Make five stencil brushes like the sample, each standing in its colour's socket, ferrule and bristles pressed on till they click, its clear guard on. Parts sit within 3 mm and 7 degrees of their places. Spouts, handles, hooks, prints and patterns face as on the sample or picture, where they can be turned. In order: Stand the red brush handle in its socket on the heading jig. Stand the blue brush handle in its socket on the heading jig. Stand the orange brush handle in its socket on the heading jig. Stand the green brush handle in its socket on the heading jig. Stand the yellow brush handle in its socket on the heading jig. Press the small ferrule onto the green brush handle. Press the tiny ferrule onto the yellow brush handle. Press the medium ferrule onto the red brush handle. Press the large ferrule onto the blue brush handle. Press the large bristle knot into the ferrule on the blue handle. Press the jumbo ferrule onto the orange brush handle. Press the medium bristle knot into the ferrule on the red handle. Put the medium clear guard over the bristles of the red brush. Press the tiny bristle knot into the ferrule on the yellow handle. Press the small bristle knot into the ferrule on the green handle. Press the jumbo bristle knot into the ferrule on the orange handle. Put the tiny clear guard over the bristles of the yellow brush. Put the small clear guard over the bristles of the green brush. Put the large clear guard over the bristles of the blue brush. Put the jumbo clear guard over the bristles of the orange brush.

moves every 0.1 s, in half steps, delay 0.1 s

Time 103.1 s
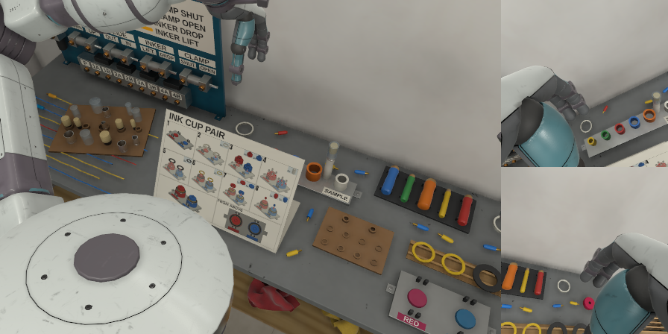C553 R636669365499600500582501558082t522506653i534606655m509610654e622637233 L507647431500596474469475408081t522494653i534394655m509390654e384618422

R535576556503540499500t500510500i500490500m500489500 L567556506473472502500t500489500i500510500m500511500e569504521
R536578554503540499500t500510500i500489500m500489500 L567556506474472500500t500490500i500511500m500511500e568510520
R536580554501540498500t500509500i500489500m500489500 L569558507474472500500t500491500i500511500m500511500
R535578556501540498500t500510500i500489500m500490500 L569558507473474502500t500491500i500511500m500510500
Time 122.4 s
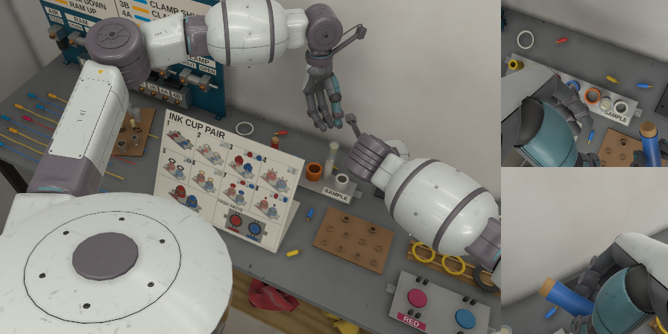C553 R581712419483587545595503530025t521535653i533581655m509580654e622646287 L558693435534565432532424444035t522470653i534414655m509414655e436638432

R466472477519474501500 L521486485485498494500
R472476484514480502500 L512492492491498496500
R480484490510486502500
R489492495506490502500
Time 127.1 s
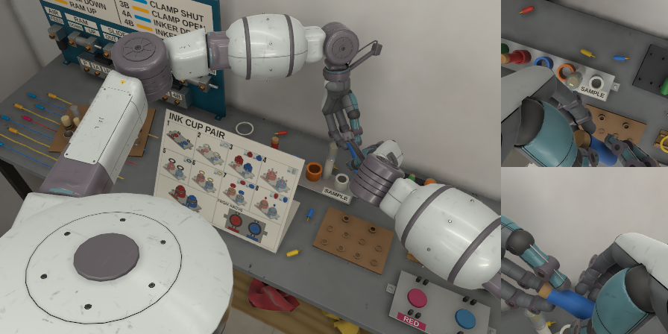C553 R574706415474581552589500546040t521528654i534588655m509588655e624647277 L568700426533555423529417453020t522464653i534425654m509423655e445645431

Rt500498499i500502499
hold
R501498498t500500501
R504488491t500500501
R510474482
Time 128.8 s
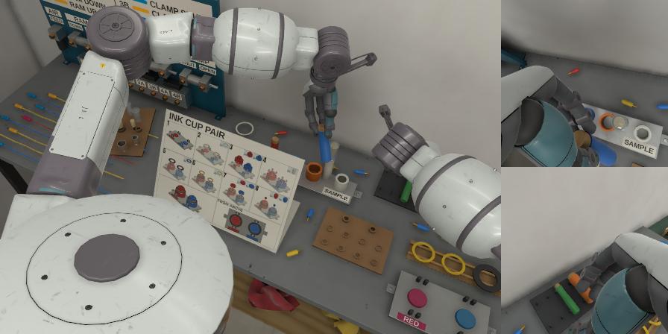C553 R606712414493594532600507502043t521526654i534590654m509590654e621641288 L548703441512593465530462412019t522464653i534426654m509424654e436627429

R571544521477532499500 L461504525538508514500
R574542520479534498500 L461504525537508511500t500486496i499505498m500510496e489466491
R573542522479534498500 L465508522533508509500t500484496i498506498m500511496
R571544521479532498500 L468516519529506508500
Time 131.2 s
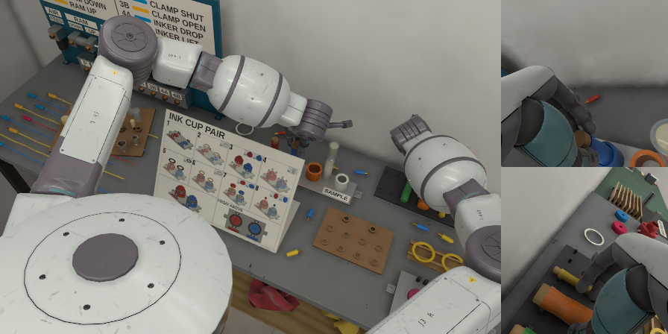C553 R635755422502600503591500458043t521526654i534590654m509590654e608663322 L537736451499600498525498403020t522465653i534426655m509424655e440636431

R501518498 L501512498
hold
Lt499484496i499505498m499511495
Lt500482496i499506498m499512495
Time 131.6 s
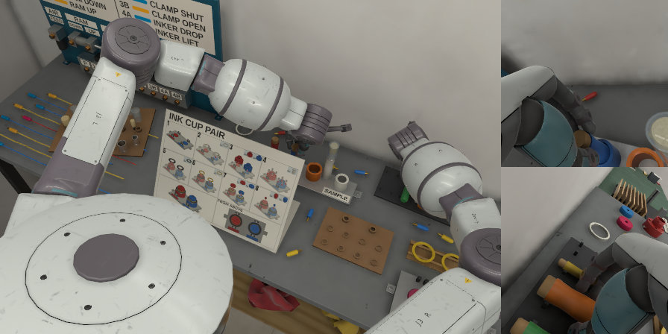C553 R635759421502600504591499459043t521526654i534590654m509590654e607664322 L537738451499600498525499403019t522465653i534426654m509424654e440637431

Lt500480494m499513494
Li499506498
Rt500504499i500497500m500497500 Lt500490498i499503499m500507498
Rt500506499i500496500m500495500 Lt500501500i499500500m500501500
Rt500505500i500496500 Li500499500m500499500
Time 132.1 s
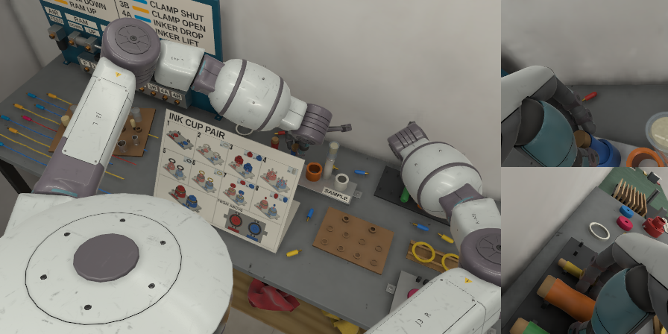C553 R635759421502600504591500459037t521529653i534587654m509587654e607664322 L538738451499600498525499403021t522466654i534426654m509424655e440637431

Rt500503500i500496500m500495500
Rt500503500i500496500m500495500 L500504500t500500499i500499500m500499500
Rt500504500i500496500m500495500 Lt500501500i500499500m500499500
Rt500501500i500501500m499500500 Lt500504500i500494500m500495500
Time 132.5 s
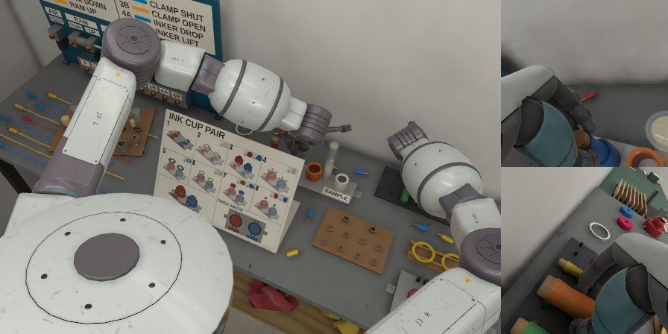C553 R635759421502600504591499459031t521532653i534583654m510582655e607664322 L537739451499600498525498403024t522468653i534424655m509422655e440637431

Rt500504499i499500500m499499499 Lt500508500i500487500m500489500
Rt501508498i499498499m500497498 Lt500506500i500489500
Rt501508498i499496499 Lt500502500m500495500
Rt501508498i500495499m500495499 Lt500499500
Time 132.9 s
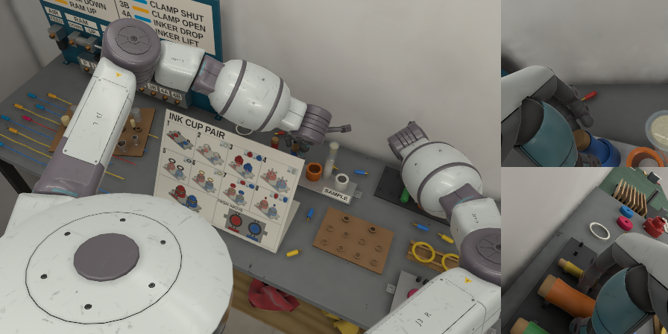C553 R635759421502600504591500459029t521533653i533584654m509582654e607664322 L537739451499600498525498403042t521474653i534412655m509412655e440637431

hold
R500498500 L500492500t500499500
R500492500 L500478500
R500482500 L500458500
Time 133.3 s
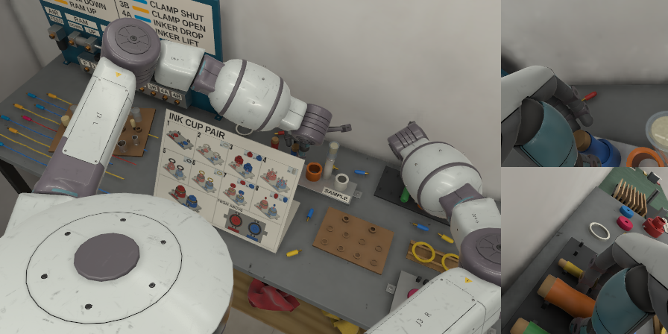C553 R635758421502600503591499459029t521533653i534583654m509582654e607664322 L538737451499600498525499403041t522473653i534412655m509412655e439636431

R500470500 L498436499e490462494
R498452499 L501420498496498498500e485456494
R494432498 L507408494491498496500
R484418497504494500500 L515414491483496495500
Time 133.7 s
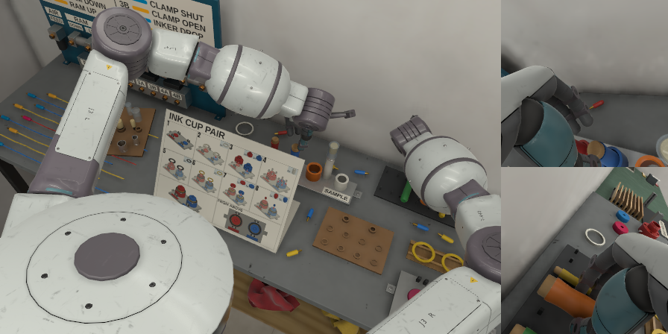C553 R635746421502600504591499459029t521533653i534583654m509582654e608659320 L539719450501600494526494404041t522473653i534412655m509412655e436629429

R465414496508486501500 L521434487475494492500
R449422492513480501500 L525452482470492489500
R437440489517474501500 L527462481468492489500
R429458488519470501500 L527466481466492488500
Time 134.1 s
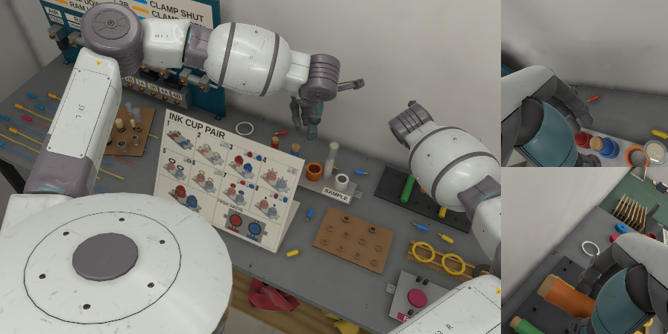C553 R624732420501599515597503474029t521533653i534583654m509582654e614650310 L544709446509596473530472409041t522473653i534412655m509412655e434628430

R425462488521468502500e526476439 L529468482466490488500e502504501
R424462490521468502500 L529468484466490488500
R422464489521468502500 L527468481466490488500
R424464490521468502500 L527470481466492488500
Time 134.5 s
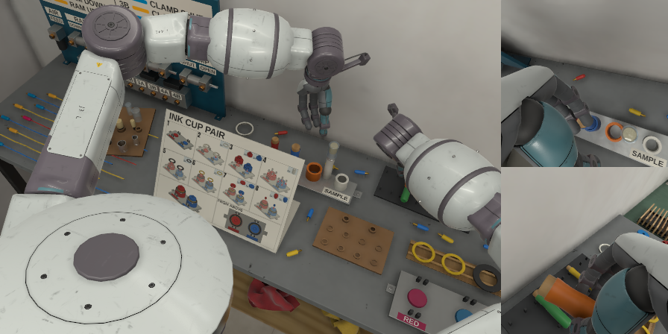C553 R610724419497596527600505494029t521533653i534583654m509582654e619646297 L550702442518587455533451419041t522473653i534412655m509412655e435631430

R424464490521468502500 L527472481467492486500
R424464490521468502500 L527472481469490487500
R424466490521468502500 L526472480468490489500
R424464490523468503500e510496454 L526472480470492489500
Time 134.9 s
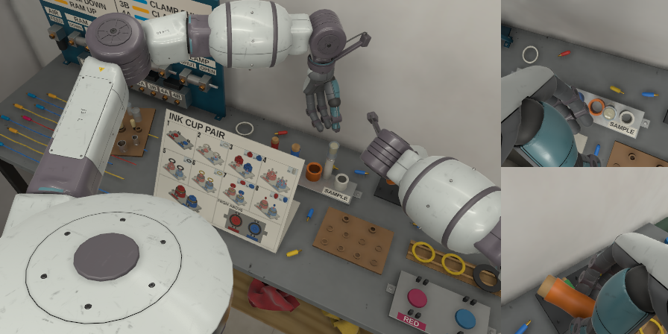C553 R594716417489591540598504518029t521533653i534583654m509582654e622645287 L556696437529573438533431435041t522473653i534412655m509412655e436635431

R426464491523468503500t500508498e510496456 L522478483472494490500
R430466490521468502500e507504462 L518482488478494491500
R437474491516472503500 L512492492485496494500
R452476495514478502500 L509490495491498496500
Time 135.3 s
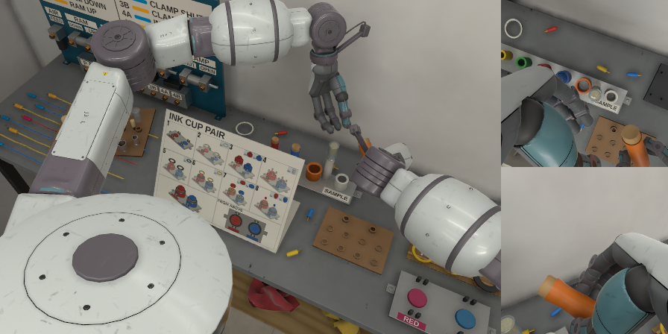C553 R579709415479584549592501539029t521533653i534583654m509582655e624645279 L561691433536560428530420448041t522473653i534412655m509412655e437639431

R467486497510484502500
R481492499506490502500
R492494499504496502500
hold
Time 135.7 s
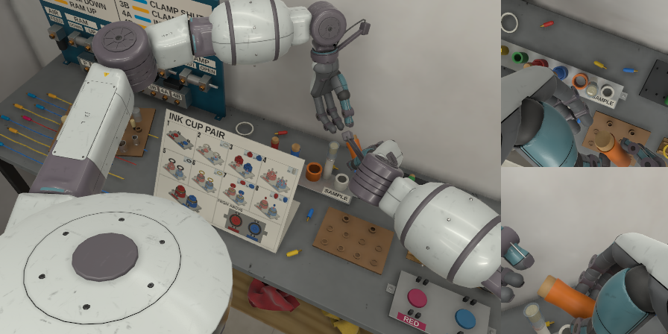C553 R574706415474582551589499546029t521533653i534583654m509582655e624646277 L561691433536558427530419450041t522473653i534412655m509412655e437639432

hold
hold
L509508499497502501500
L519518497496504500500
L525528491494504500500
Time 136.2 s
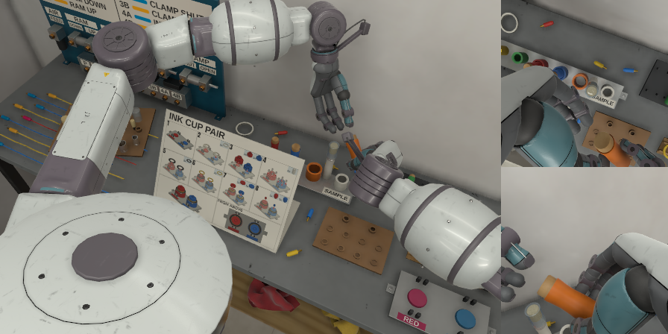C553 R574706415474582552589499546029t521533653i534583654m509582655e624646277 L562692433535557426530418451041t522473653i534412655m509412655e440641431

L525530487494504500500
L521526481e520510498
L515520474e512500498
L511518474e509500499
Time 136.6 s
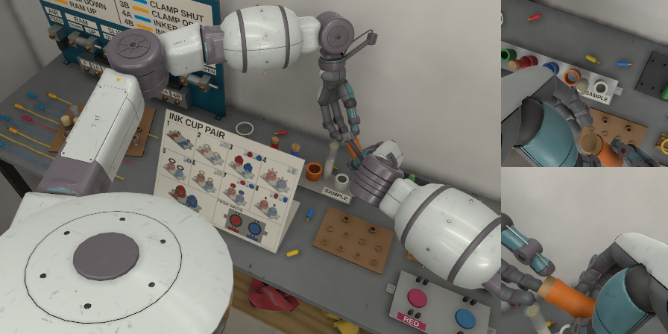C553 R574707415474582552589499546029t521533653i534583654m509582655e624647277 L567697430534555423529417453041t522473653i534412655m509412655e444643431

L507514479e502506501
L505508489
L502504496
R499500502
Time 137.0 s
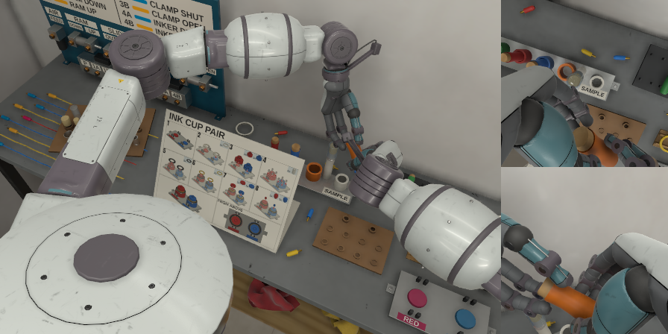C553 R574706415474582552589499546029t521533653i534583654m509582655e624647277 L568700426534555424529417453041t522473653i534412655m509412655e444644431

hold
Lt500498500i500502500m500502500
Lt500495500i500505500m500506500
Lt500495500
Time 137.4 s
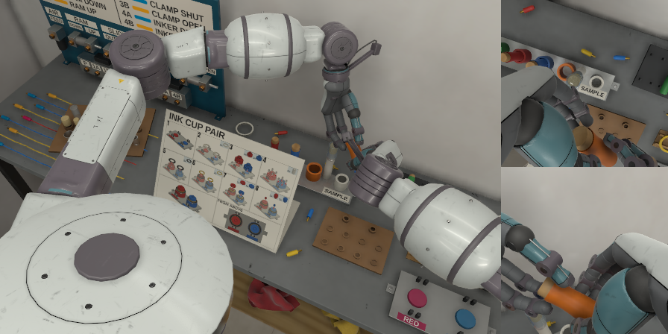C553 R574706415474582552589499546029t521533653i534583654m509582655e624647277 L568700426534555424529417453038t522471653i534413655m509413655e444644431

Lt500495500i500505500m500506500
Lt500496500i500505500m500506500
Lt499496500i500505500m500506500
Lt499499500i500501500m500502499
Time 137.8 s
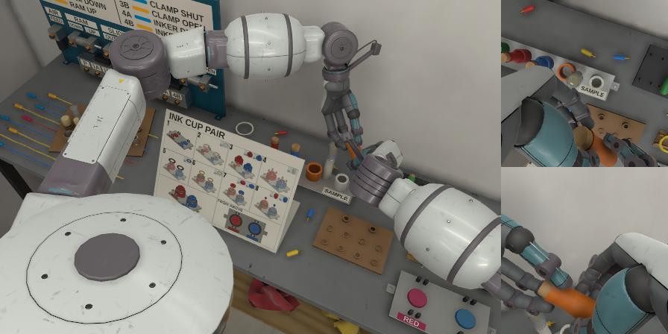C553 R574706415474582552589499546029t521533653i534583654m509582655e624647277 L568700426534555424529417453027t522467654i534419655m509420655e444644431

Lt500492498i499502499m500503498
Lt501485496i499505498m499506497
Lt502480494i499508497m499510496
hold
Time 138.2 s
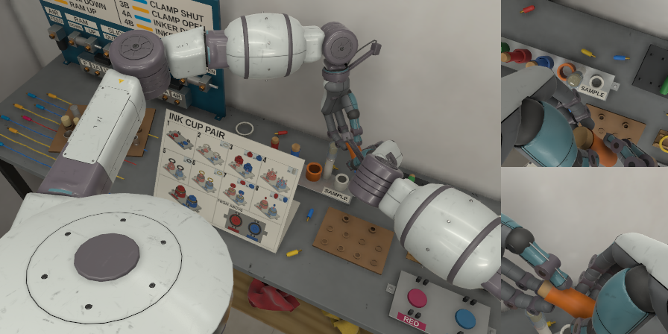C553 R574706415474581552589499546029t521533653i534583654m509582655e624647277 L568700426534555424529417453025t522465653i534419654m509420655e444644431

Li499509498m500511496
hold
hold
Rt500504500i500498500m500497499
Rt499500500i500499500m500499500
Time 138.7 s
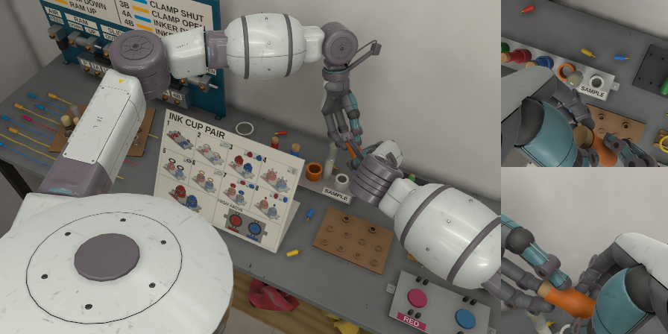C553 R574706415474582552589499546029t521533653i534583654m509582655e624647277 L568700426534555424529417453024t522465653i534420654m509420655e444644431

Rt500499500i500501500m500501500
hold
Rt500499500i500501500m500502500
Ri500502500
Rt500497500i500504500m500504500
Ri500503500
Rm500504500
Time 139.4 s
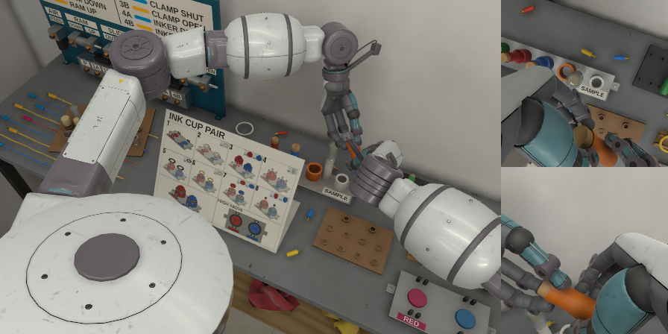C553 R574706415474582552589499546037t521530653i534587655m509586655e624647277 L568700426534555424529417453024t522465653i534420654m509420655e444644431

hold
R502494496
R506486492t501499500
R510470480e503482473 L499500502502502501500
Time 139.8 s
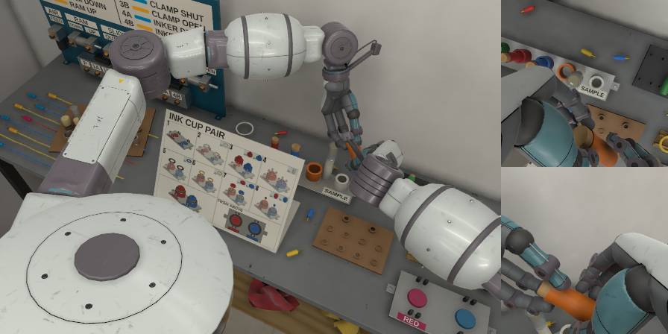C553 R574705414474582552589499546040t521528653i534588655m509589655e624646276 L568700426534555424529417453024t522465653i534420654m509420655e444644431

R514456471e501472461 L497498503506502502500
R518440462i500501500 L493500506514506504500
R522422457 L492490510521508502500
R521442450 L483514510526510506500
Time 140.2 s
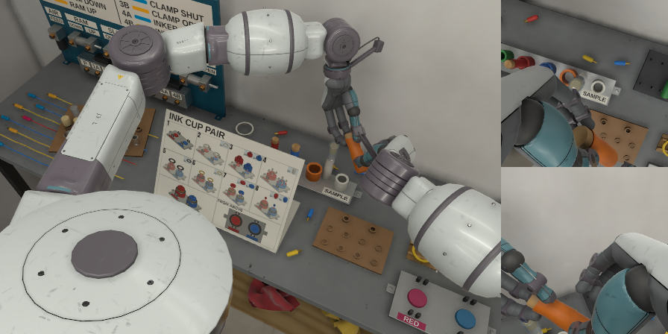C553 R578694407474582552589499546041t522528653i534589655m509589655e625641266 L567700428530562427528422445024t522465653i534420654m509421655e445641430

R521438461 L483502515530512506500
R517450470 L483498519534514508500
R511466479 L482504516536514508500
R507480488 L483500515536514507500
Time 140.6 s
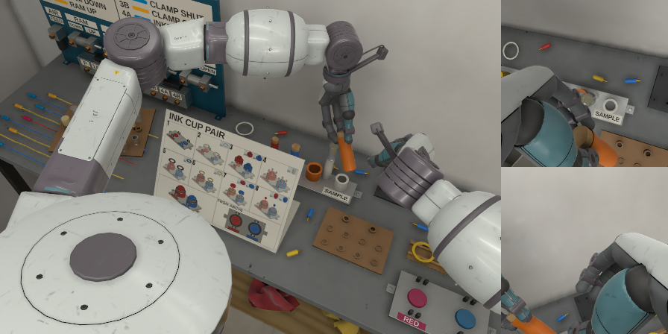C553 R581683400474582552589499546041t522528653i534589655m509589655e625639256 L563701431520578441526438426024t522465653i534420654m509421655e444634429

L483500515534514506500
L480502516534514508500
L480504516534514508500
L483504515534514508500
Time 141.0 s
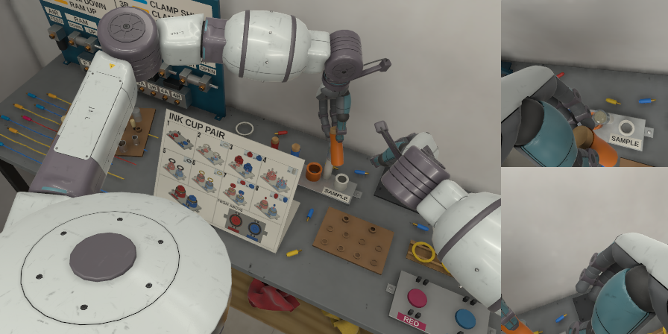C553 R582682400474582552589499546041t522528653i534589655m509589655e625639255 L558702436511591461519459411024t522465653i534420654m509421655e443628428

R500500500 L483504515534514506500
L482504512534514506500e498468490
Re498492499 L482504512534514508500
L482508512532512507500
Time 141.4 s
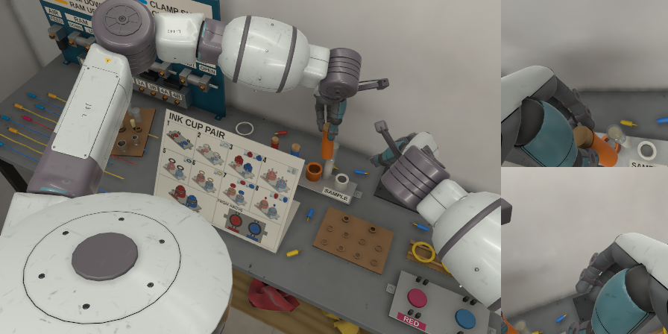C553 R582683399474582551589500546041t522528653i534589655m509589655e625639256 L554704440503599483511483402024t522465653i534420654m509421655e442622426

L486510512528512505500
L487534510520510504500
L493558506514506504500
L496574505e515528506
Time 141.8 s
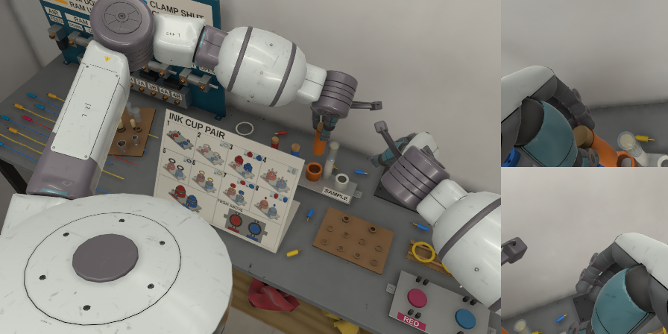C553 R582682399474582552589499546041t522528653i534589655m509589655e625638255 L551710442500600499505499400024t522465653i534420654m509421655e443622426

L499578502e519532506
L500568500e512532507
L499550497e508526506
L500528500
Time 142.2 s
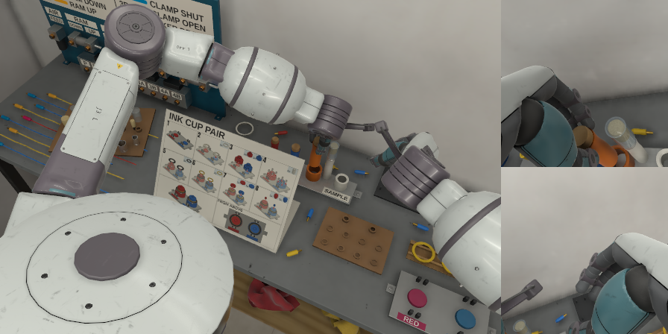C553 R582682400474582552589499546041t522528653i534589655m509589655e625638255 L551724443499600500504500400024t522465653i534420654m509421655e445628427

hold
hold
L500498500502500501500
hold
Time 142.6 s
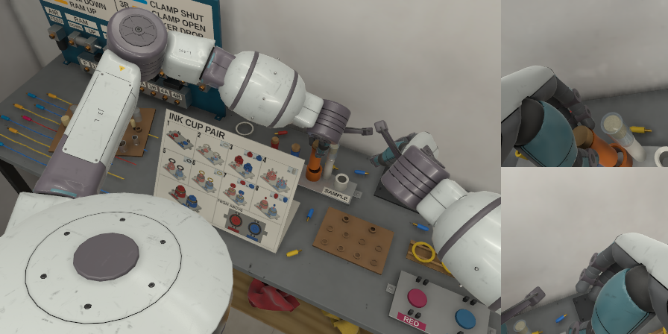C553 R582682400474582552589499546041t522528653i534589655m509589655e625638255 L551725442499600500504500400024t522465653i534420654m509421655e446629427

hold
L504508502501500498500
L505518504502500496500
L505524504t501482495i498510497m499510496
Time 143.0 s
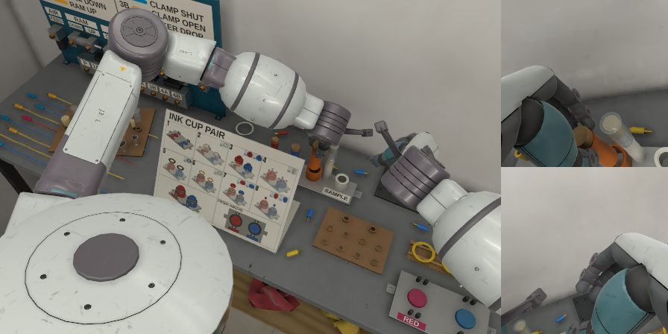C553 R582682399474582552589499546041t522528653i534589655m509589655e625638255 L552727443500600501504501400024t522465653i534420654m509421655e446630428

L501524503
L500524500
L500526500
L500530500e511512500
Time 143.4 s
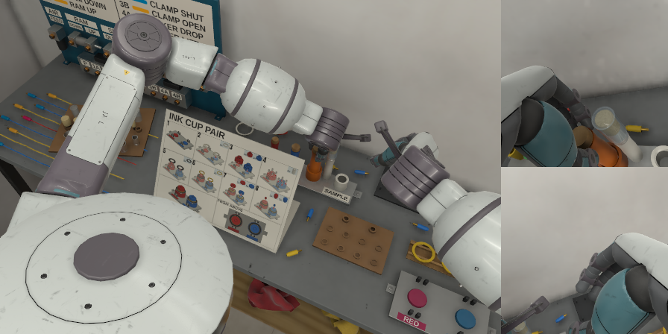C553 R582682400474582552589499546041t522528653i534589655m509589655e625638255 L552733443501600501504501400024t522465653i534420654m508421654e447634428

L500532500
L500528500
L500520500
L500514500502500501500
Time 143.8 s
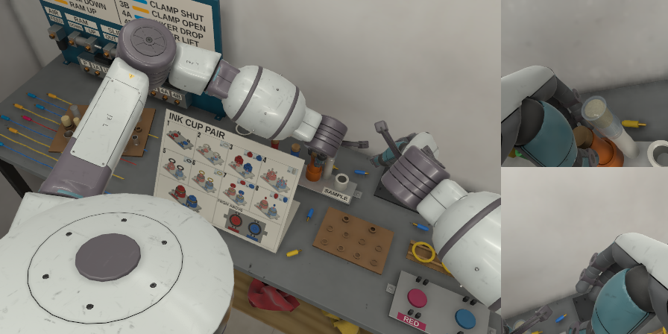C553 R582682400474582552589499546041t522528653i534589655m509589655e625638255 L552738443501600501504501400024t522465653i534420654m508421654e449636429

hold
hold
hold
hold
Rt500495501i499506501m499495497
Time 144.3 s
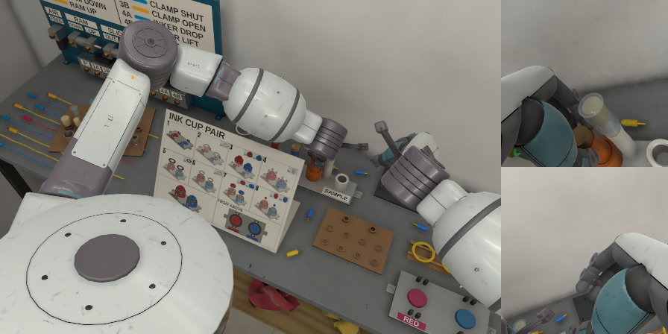C553 R582682399474582552589499546041t522528653i534589655m509589655e625638255 L552738443501600502504502400024t522465653i534420654m508421654e449637429

Rt499483503i495519503m498479484
Rt499469501i492530501m498469462
Rt500467498i493528498m500473452
Rt501476496i493521495m501489464
